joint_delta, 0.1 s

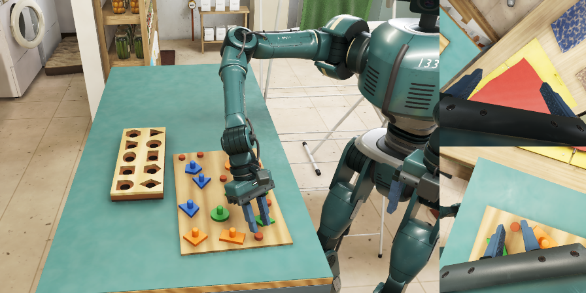R joints 99 27 -122 81 -56 46 -49, 534 -75 53, 3 42 -91, 100 -8 0, 30. L joints 103 49 -88 94 -80 101 -134, 480 254 240, 0 0 -100, 0 100 0, 110. Torso joints 441. Base. Camera 1133 421 755, -58 -62 -53, -73 69 0

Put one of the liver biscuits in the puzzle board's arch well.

R493495501493499497498500 L500500500499500500500500 B500500500
